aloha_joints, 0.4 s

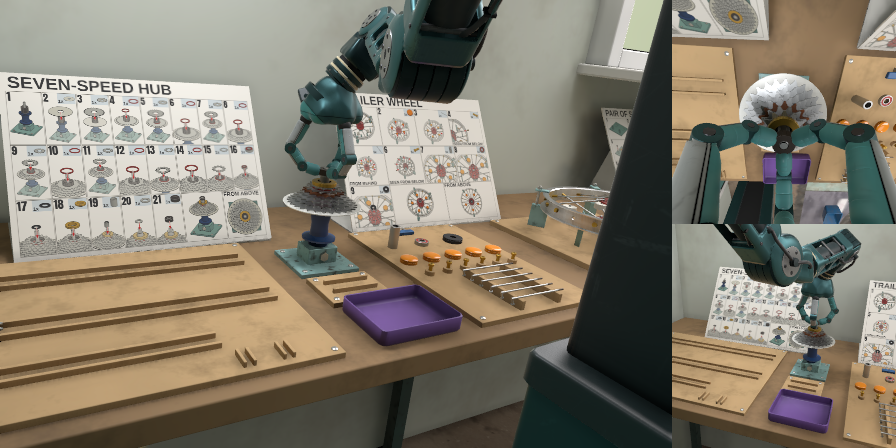R joints 26 38 64 39 -98 100, 562 -165 145, -1 -1 -100, -48 -87 2, 18, tips 0 -18 134, 16 9 134, -15 8 134. Torso joints 776. Base. Camera -198 317 367, 79 -53 -32, -52 -84 11
[0.460, 0.664, 1.124, 0.689, -1.708, 1.742, 0.13, 0.000, -0.018, 0.134, 0.016, 0.009, 0.134, -0.015, 0.008, 0.134, 0.776, 0.000, 0.000, 0.000]

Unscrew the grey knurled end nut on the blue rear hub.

[0.428, 0.934, 0.581, 0.540, -1.964, 0.938, 0.02, 0.000, -0.014, 0.131, 0.009, 0.005, 0.130, -0.009, 0.004, 0.130, 0.776, 0.000, 0.000, 0.000]
